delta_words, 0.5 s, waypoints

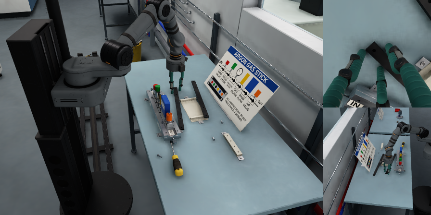R 74 832 1320, 0 100 1, 100 0 4, 48. Base. Camera 846, 0 59 81, 100 0 0

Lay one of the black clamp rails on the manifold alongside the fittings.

R right 0 tipright 1 close 48 B500500500
